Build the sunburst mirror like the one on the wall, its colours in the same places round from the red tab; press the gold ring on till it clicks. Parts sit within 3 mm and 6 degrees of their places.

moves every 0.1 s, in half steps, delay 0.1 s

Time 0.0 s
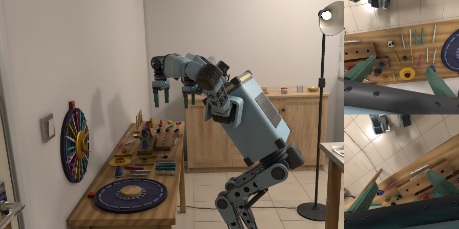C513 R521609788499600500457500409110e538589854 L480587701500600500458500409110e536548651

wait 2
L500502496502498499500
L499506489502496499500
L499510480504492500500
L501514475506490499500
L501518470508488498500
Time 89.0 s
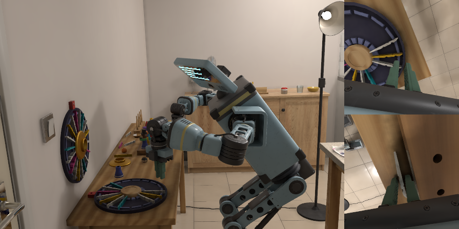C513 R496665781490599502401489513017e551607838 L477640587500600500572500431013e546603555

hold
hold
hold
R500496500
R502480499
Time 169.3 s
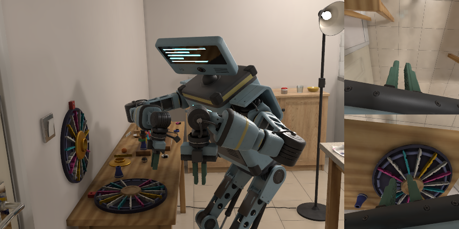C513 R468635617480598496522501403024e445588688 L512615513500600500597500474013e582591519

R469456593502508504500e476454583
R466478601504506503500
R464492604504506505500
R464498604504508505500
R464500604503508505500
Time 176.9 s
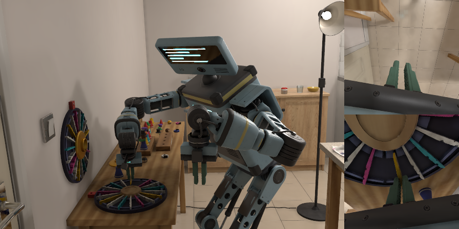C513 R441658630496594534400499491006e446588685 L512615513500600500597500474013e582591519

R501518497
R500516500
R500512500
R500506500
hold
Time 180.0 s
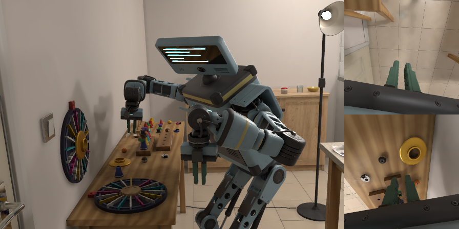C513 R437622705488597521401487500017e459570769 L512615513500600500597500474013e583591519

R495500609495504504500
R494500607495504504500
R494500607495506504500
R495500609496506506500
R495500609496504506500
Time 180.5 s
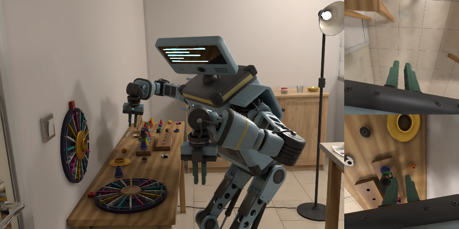C513 R436622735484597517402483505017e484580790 L512615513500600500597500474013e583591519

R494498607496504506500e591536536
R494500607495504504500e585536528
R494500607495504504500e576534519
R495500609496504506500
R495500609496504506500
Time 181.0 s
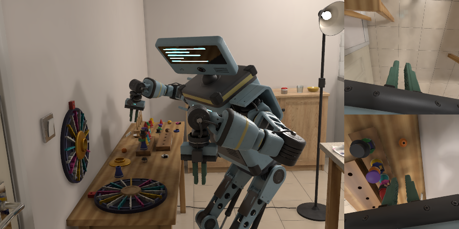C513 R434622762481597514403479509017e503588797 L512615513500600500597500474013e583591519

R495500609496506506500e554520505
R494500607498506505500e541520502
R492498608498504505500e534514501
R493500610496504506500e522508500
R492504608496504506500e513504500
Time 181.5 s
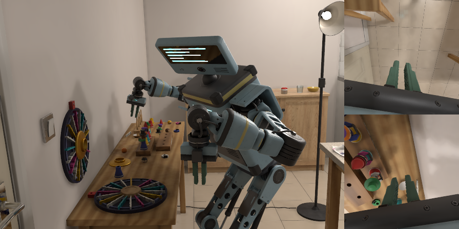C513 R432622794475596510405474515017e518593798 L512615513500600500597500474013e583591519

R491510606498504505500e506506499
R489516605498504505500e496500500
R485528603497504504500e488500499
R481538598498504505500e479500499
R475554590e472496498
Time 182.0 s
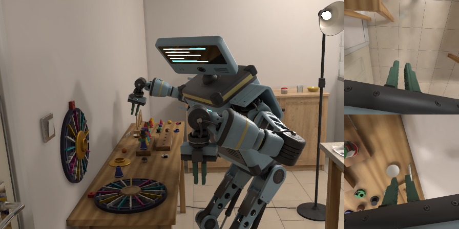C513 R429628823472596508406471519017e516594798 L512615513500600500597500474013e583591519

R471568578500504504500e463496498
R467580560498504505500e455504495
R464590546e454502491
R467582529499502503500
R476562514
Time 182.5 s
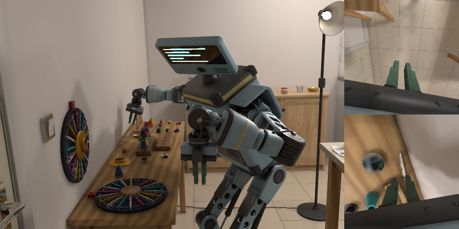C513 R421649839470595507408469522017e505593796 L512615513500600500597500474013e582591519

R483536506
R492516502501500502500
R497504499
hold
hold
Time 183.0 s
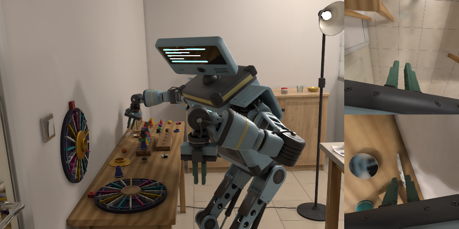C513 R419654839469595507408468523017e502593796 L512615513500600500597500474013e582591519

R494518501e490484498
R487538502e477482493
R486544502e464486491
R486536502501500502500e465488492
R491526504e474488492
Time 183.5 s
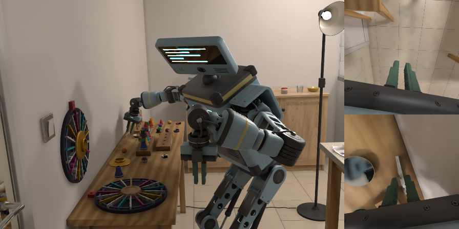C513 R416662840468595508408467522017e495590794 L512615513500600500597500474013e582591519

R496516502
R498506501
hold
hold
R499500498500500500483
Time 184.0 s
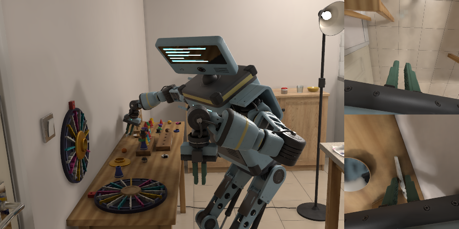C513 R416664840468594508408467522017e493589793 L512615513500600500597500474013e583591519

hold
hold
hold
R502498499
R504482498
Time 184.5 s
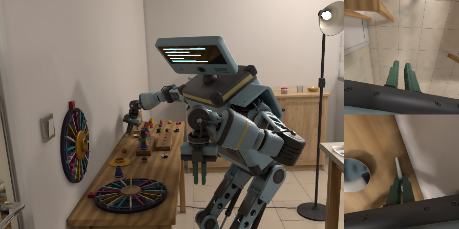C513 R416664840468594508408467522006e493589794 L512615513500600500597500474013e583591519

R507460497
R512432488499500498500
R517410476e553498517
R520404459498500496500e555500513
R521412443e550500511
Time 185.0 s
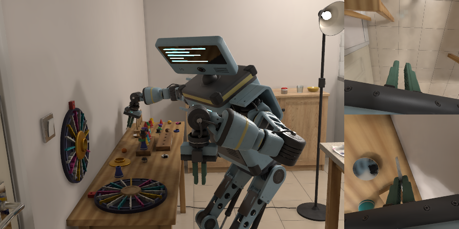C513 R419648836469595508408468523006e502588797 L512615513500600500597500474013e583591519

R521428423498500496500
R521444410498500496500
R518460398498500496500e531496505
R517474392497500495500e523502502
R516484390497500495500e512502501
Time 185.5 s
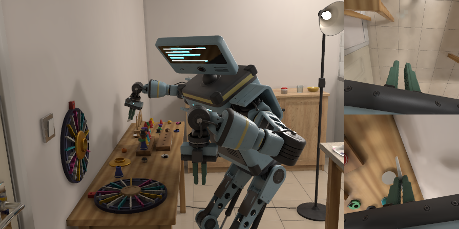C513 R425631811472596508407471523006e516587799 L512615513500600500597500474013e583591519

R515492388497500495500e504502500
R514500387497500493500e496498500
R514502387e488498499
R514504387496498495500e484498499
R515502388497498495500e475492499
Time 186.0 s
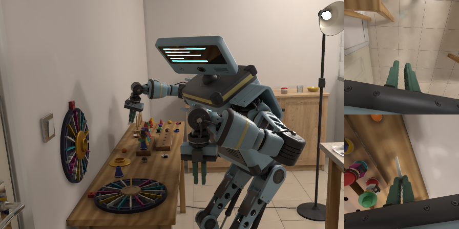C513 R429629781476597507406475524006e515587799 L512615513500600500597500474013e582591519

R515502388497500493500e462490496
R513502389497500493500e455490495
R513502389497500495500e446490490
R514500391497500495500e440490487
R514500391497500495500e432488484
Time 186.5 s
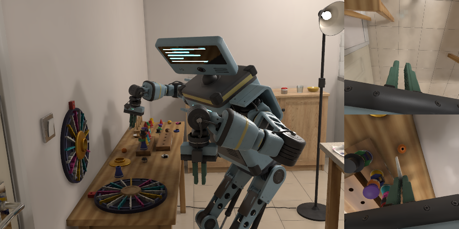C513 R433630751481598505405480524006e502584797 L512615513500600500597500474013e582591519

R514502391497500495500e426486476
R514502391499500494500
R512498392499500494500
R514500391497500495500
R514500391497500495500
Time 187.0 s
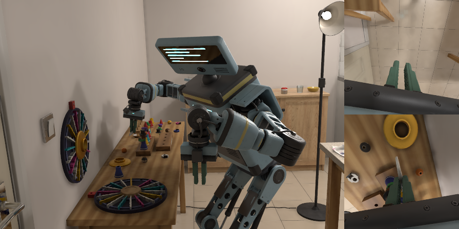C513 R437630722486599504404485524006e480580788 L512615513500600500597500474013e582591519

R516500390497500495500
R514500391498500496500e412480427
R514500391498500496500e417478420
R512500392497500495500e424480412
R514502391497500495500e430482405
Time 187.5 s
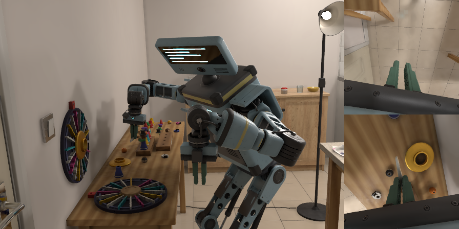C513 R441630692491600503404490525006e457574766 L512615513500600500597500474013e582591519

R514500391497500495500
R514500391
R512500392498502496500
R512504392498502496500
R512508392498500496500
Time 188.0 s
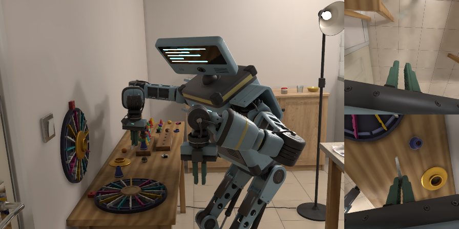C513 R444630665495600502404494526006e445572744 L512615513500600500597500474013e582591519

R513516394498500496500e479502397
R514524396496500497500e487506400
R514538400498500496500e493518399
R511552408498500496500
R508570425
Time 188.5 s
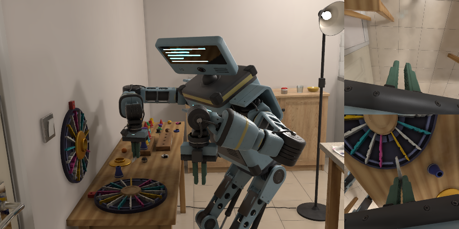C513 R448637637499600501403498526006e440574715 L512615513500600500597500474013e582591519

R506582444497500499500
R503576470
R501554488
R499528498
R500510500499500498500
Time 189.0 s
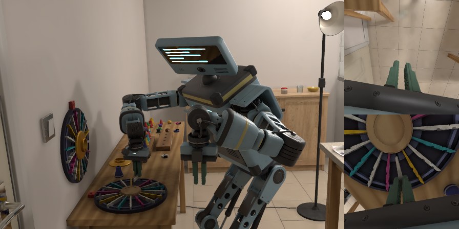C513 R449654626499600500403499526006e441585701 L512615513500600500597500474013e582591519

hold
hold
R500510500500498500500
R501520497498498501500
R500524496498498501500
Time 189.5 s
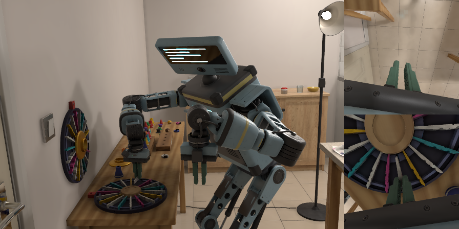C513 R449657626500600500403500525006e441587701 L512615513500600500597500474013e582591519

R497520495
R498518496
R502516499
R500512500
hold
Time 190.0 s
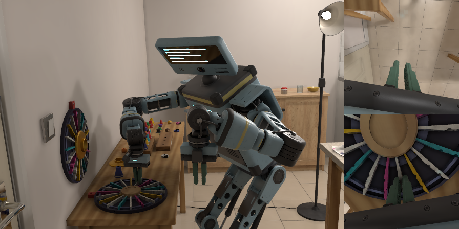C513 R449662625500600499403500525006e442590700 L512615513500600500597500474013e582591519

hold
hold
R501500502500500500510
R501500502500500500507
hold
hold
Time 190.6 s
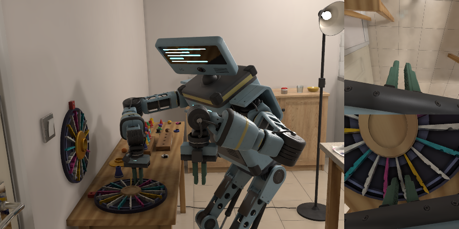C513 R449662626500600499403500525013e442590700 L512615513500600500597500474013e582591519

R500490500
R499470498
R498442501500500500540e496466506
R498416505500500500540e495448509
R496402515500502500540
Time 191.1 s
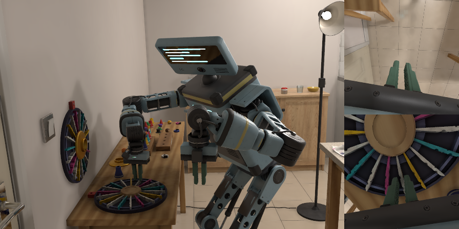C513 R449653626500600499403500525023e441583702 L512615513500600500597500474013e582591519

R493400528502502499540
R487408546502502499526
R481426567
R477452586500502500500
R475476596
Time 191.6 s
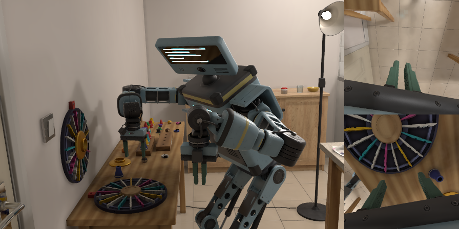C513 R446629638500600499403500526070e440572718 L512615513500600500597500474013e582591519

R474492603502502499500e511496601
R474498603502504499500e517500600
R474500603e525502601
R475500605500502500500e532504598
R477500604500502500500e539506599
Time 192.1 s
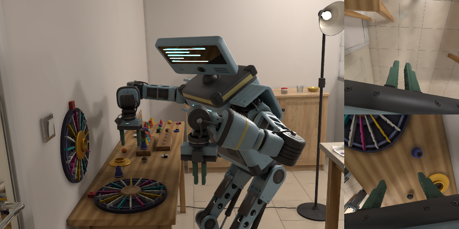C513 R439627666500600499404500528070e445573746 L512615513500600500597500474013e582591519

R477500604500504500500
R480500605
R480500605502502499500
R482500604502504499500
R482500604
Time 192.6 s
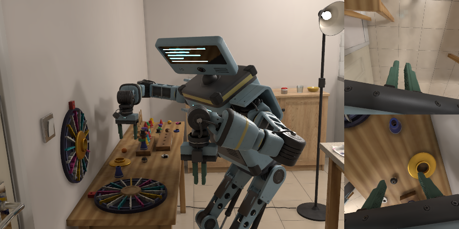C513 R433627692500600499405500531070e456575766 L512615513500600500597500474013e583591519

R484500605500504500500
R485500607
R487500606502504499500
R487500606
R489500605500502500500
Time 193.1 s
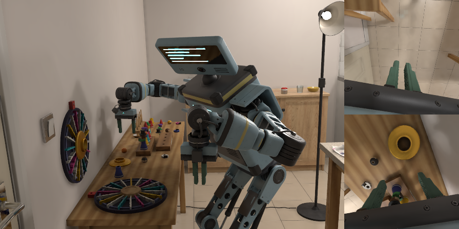C513 R429627724500600500406500534070e477579786 L512615513500600500597500474013e583591519

R491500606500504500500
R494500607
R496500606503502501500e554512525 Le500498500
R499500607503504501500e552516521
R500500606500504500500
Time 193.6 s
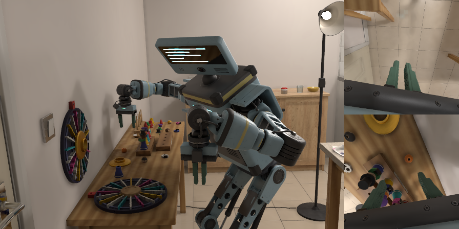C513 R427627750500600500407500536070e490581793 L512615513500600500597500474013e583591519

R503500607
R507500606500502500500
R509500607500504500500
R509500607503504501500e530508508 Le500498500
R509500607e522510505
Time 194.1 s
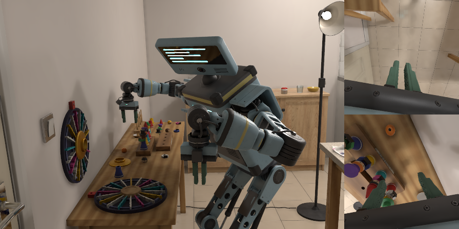C513 R428627782500600499408501539070e503583797 L512615513500600500597500474013e583591519

R508500605500502500500e515504504
R509502607500504500500e510500502
R509508607e503500501
R508524599e497498499
R507548588502502499500e494500501
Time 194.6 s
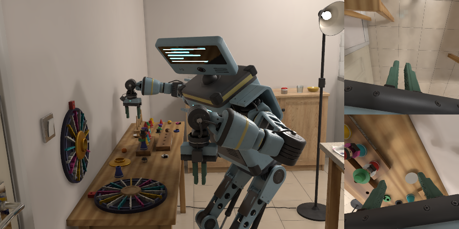C513 R431629811500600499409501542070e505584798 L512615513500600500597500474013e583591519

R504572569e490504498 Le498502501
R502590546503502501500e492506497
R501586524501502502500e494506496
R503568512e490508498
R499538503
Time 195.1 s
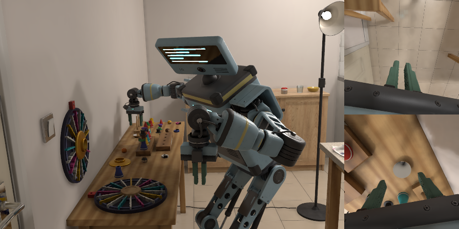C513 R432647825501600500410501543070e503585797 L512615513500600500597500474013e582591519

R497516499
R500504500
hold
hold
R500516500
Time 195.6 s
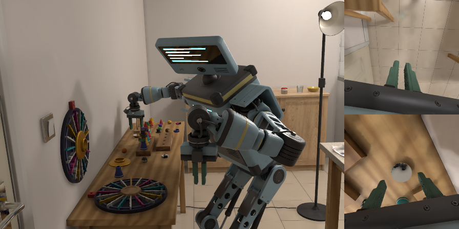C513 R432653825500600500410500543070e502585797 L512615513500600500597500474013e582591519

R500532500
R500538500
R503534501
R502526499501502502500
R500518500
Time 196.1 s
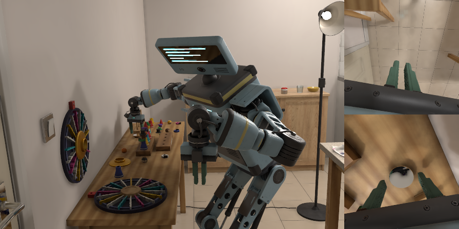C513 R432661825500600500410500543070e501586796 L512615513500600500597500474013e582591519

R500510500500500500500
R500504500
hold
hold
R500500500500500500481
hold
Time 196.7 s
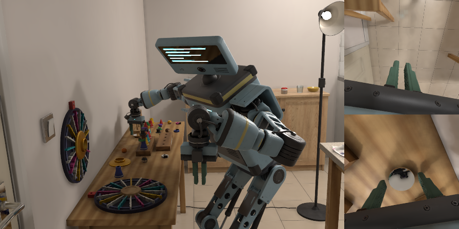C513 R432662825500600500410500543065e500586796 L512615513500600500597500474013e582591519

hold
hold
R500490500
R500470500
R498440496e520500504
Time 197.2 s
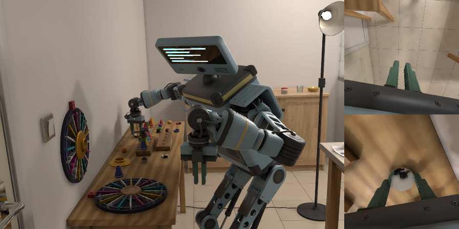C513 R432660825500600500410500543054e501585796 L512615513500600500597500474013e582591519

R497412490e522500505
R499398480e520494506
R496398464e513490505
R495412443e508494503
R490430420e505498502
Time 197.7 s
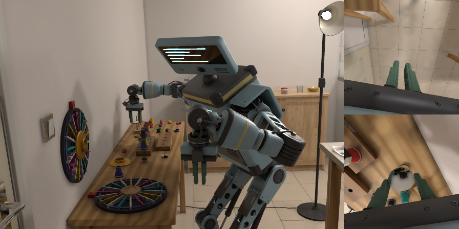C513 R431635817499600500410499544054e506584798 L512615513500600500597500474013e582591519

R489454403e500500500
R489480394
R487494391
R489500390
R488502388
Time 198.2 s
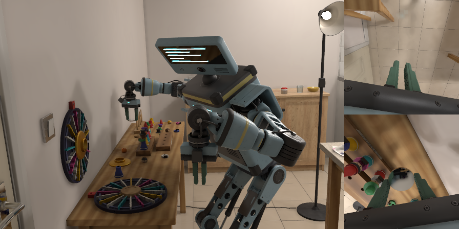C513 R428628789500600501410499544054e504583797 L512615513500600500597500474013e582591519

R490502387e471498494
R491500389e462498490
R492500391e456496488
R493500388e454492482
R494500387e448490479
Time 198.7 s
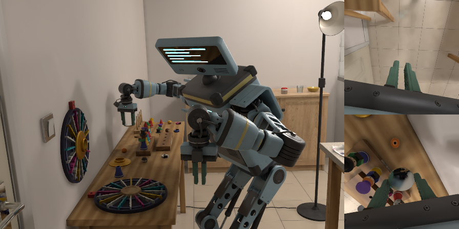C513 R426628759500600501410499544054e494582794 L512615513500600500597500474013e582591519

R495500389e441490475
R496500391
R498500390
R498500390
R500500389
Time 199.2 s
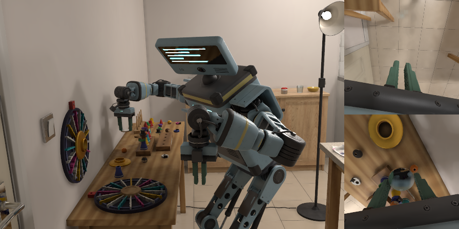C513 R425628732500600500410500544054e480580788 L512615513500600500597500474013e582591519

R500500389e428484448
R502500388500500500500e428480439
R502500390
R505502391
R507500390
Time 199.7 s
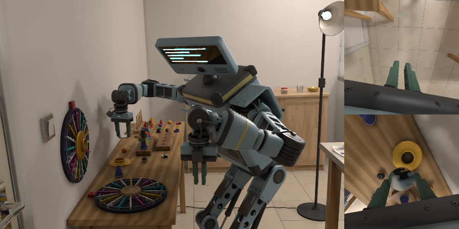C513 R426628698500600501410500544054e458576768 L512615513500600500597500474013e582591519

R509500389
R511500388e448488410
R513500389e455484406
R516498390
R517500392
